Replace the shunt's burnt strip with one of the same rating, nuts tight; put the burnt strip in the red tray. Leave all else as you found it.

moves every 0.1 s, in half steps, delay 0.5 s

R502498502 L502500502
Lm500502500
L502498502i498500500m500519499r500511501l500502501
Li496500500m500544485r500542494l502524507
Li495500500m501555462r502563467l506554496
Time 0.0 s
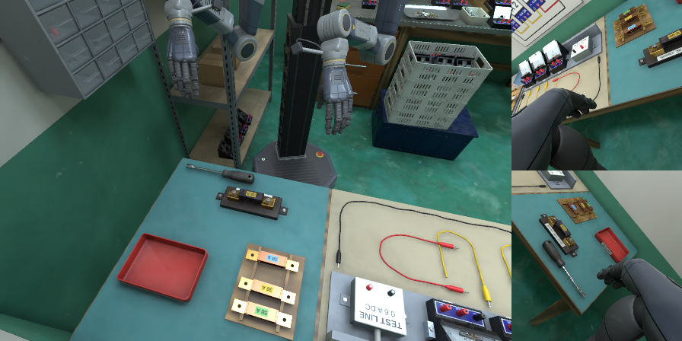C550 R452598417500600500511500401096t515488623i521606624m504606625r487607622l472604602e483599482 L547616399500600500489500599096t515512623i521394624m504394625r487393622l472396602e601598469

Lm502541456r503551448l507561468
Li498500500m502518469l505539455
Lm501504487l501511465
Lm500501493l500499483
Lr500500495
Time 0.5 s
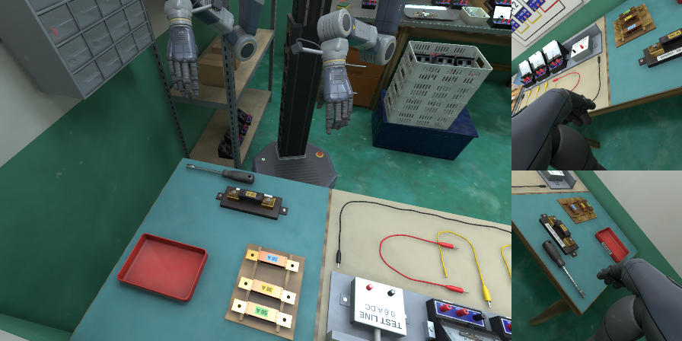C550 R452598417500600500511500401096t515488623i521606624m504606625r487607622l472604602e483599482 L547616398500600500489500599086t515512623i518395624m504427618r487422620l473410608e601598469

Rm500498500 Ll501500497
Ri498500500m500481499r500489501l500498501
Ri496500500m500456485r500458494l502476507
Ri495500500m502445462r502437467l506446496
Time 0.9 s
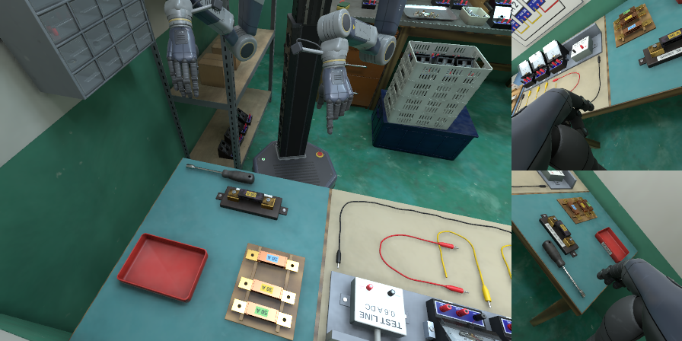C550 R452598417500600500511500401096t515488623i521606624m504606625r487607622l472604602e483599482 L547616399500600500489500599072t515512623i516395624m506456579r490460571l478461564e601598469

Rm502458456r503449447l507439468
Ri498500500m502482469r502476456l505461455
Rr501496479l501489465
Rm500499494l500501483
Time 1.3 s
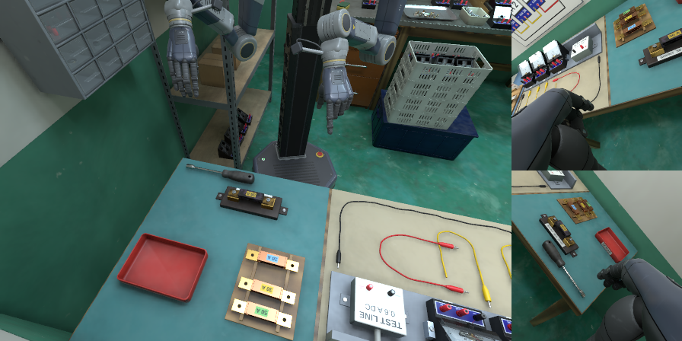C550 R452598417500600500511500401096t515488623i520606624m504594625r487600622l472602603e483599482 L547616398500600500489500599072t515512623i516395624m506457575r490460567l479461560e601598469

Rt500501500i500499500m500500495r500501495 Lt500499500i500501500
R518496499498498500500t500509501i500491501r500501496l501500497 L514490503498504500500t500491501i500509501
R542490494496494500500t500513501i500488501e525506487 L532474505496508500500t500488501i500512501
R567486486496492502500t500514499i499485495 L550456506492512498500t500486500i500516496
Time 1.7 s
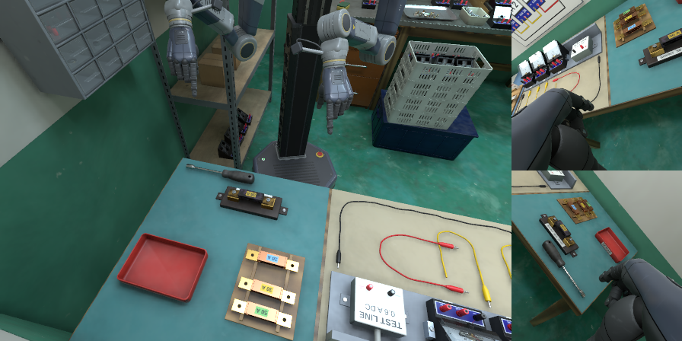C550 R452598417500600500511500401072t515488623i516604624m506544580r490539572l479538570e483599482 L547616399500600500489500599072t515512623i516395624m506457575r490460567l479461560e601598469

R585482483494490502500t500512493i500486489 L564446506490516498500t500488494i500514489
R593480481494488502500t500513486i501486483 L572440509490518498500t500487487i500514483
R595480480494488500500t500511485i501489488 L574438509490518498500t501489484i501510487
R595482478494488500500t501512489i501490494 L572438509490520496500t501490488i501510494
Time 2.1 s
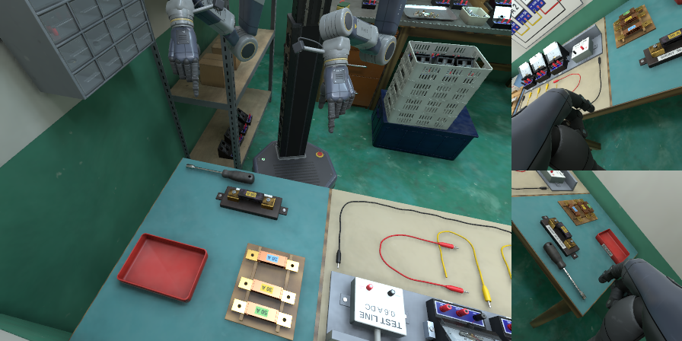C550 R454597416501600499512499401063t515493624i516599625m506544574r490540567l479539560e484599482 L549615399500600499491501600063t515507624i516401625m506457575r490460567l479461560e601598469

R595480478492488500500t501512495i501490499e514502505 L572438507490520496500t501488494i501510499
R595480480492488500500t501509498i501487500 L572438507490518498500t500490498i501512500
R595480480492488500500t501510499i500495500 L572440507490518498500t501489499i501505500
R595480480492488500500i501494499 L564446508492518496500i501506499
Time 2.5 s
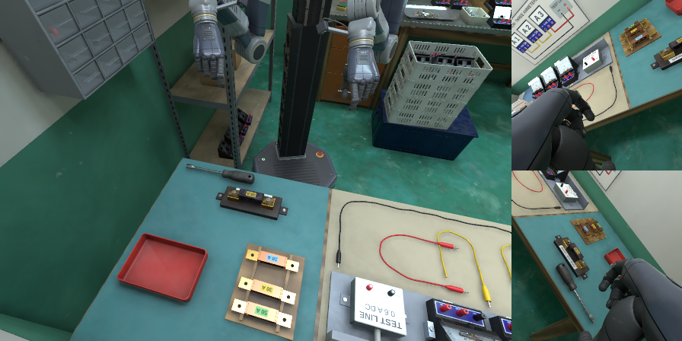C550 R473593412499600495520496402035t515511615i516579611m506544574r490540566l479539560e492601480 L563602400501600492503508600035t516489616i516421611m506457575r490460567l479461560e606600475

R595480480492488500500 L552456506492514498500t501495500
R595480480494488500500t500499500i500498499 L534472503494508498500i500501500
R593482477494488500500t500499499i501494498m500500499r500500498l500500498 L514488503t500501498i501505498m500500499r500499499l500500499
R591482477492488500500t500501500i500499500m501500500r500500499l500500499 Lt500500499i500501500m501500500
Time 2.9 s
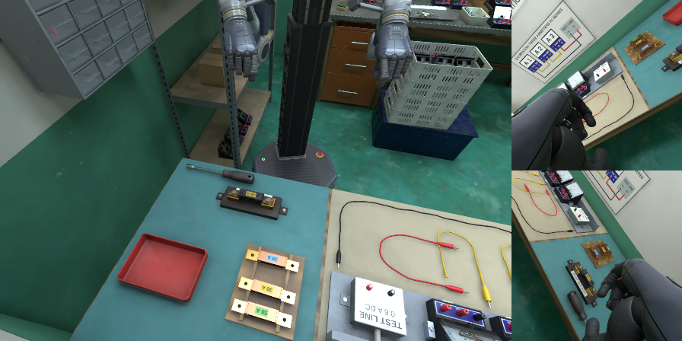C550 R494589407500599490529490405016t517524607i517566608m506544574r490540566l479539560e495601481 L579589401502599484518515597016t517476607i517433608m506457575r490460567l479461560e609601478

R591482479492488500500t500502499i500497499m501500500e460480432 Lt500499499i500503499
R583482483494488500500t501507498i501495498m500500498r500501498l500500498 Lt501493498i501506498m500500497r500500498l500500498
R569484487494490500500t501501500i500500501m499500500r500500501l500500501 Lt500499500i500501500m500499500r500501500l500500501
R544490492t500500501i499503502m499500501 Lt500496499i500503499m500500498r500500499l500500499
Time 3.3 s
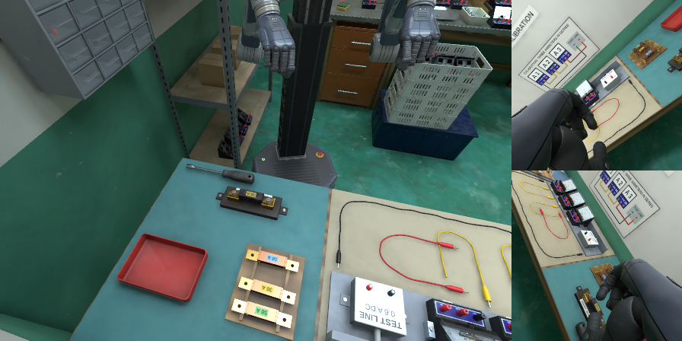C550 R515585402500599485538486408010t517529607i518563607m506544574r490540566l479539560e491600476 L589581402502598479527520594008t518470607i518436608m506457574r490460566l479461560e610600476

R518496499498498500500m500500502 Lt500502502i499496502m500500502r500500501l500500501
hold
Ri500501500 Lt500502501
hold
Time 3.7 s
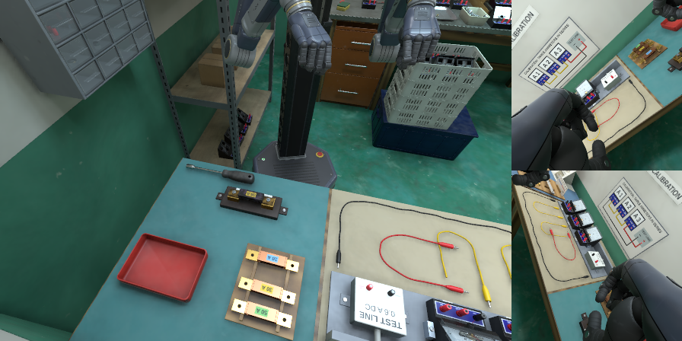C550 R534581397501598480546482413003t518533605i519558606m507543573r490541564l479539558e483596461 L589581402503598479527520594002t518467605i519442606m506457573r490460565l479461558e610600475

hold
hold
hold
R500498504
